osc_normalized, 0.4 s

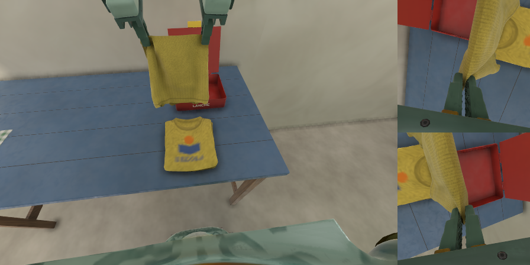R 585 -77 344, 33 7 -94, 94 1 33, 7. L 588 78 347, 35 -7 -94, -94 1 -35, 6. Base. Head -7 54. Camera 161 -9 509, 58 -7 -81, -12 -99 0

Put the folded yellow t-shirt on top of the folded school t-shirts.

[0.060, -0.027, -0.069, 0.000, 0.000, 0.000, 0.92, 0.060, -0.030, -0.070, 0.000, 0.000, 0.000, 0.90, 0.000, 0.000, 0.000, 0.000, 0.000]
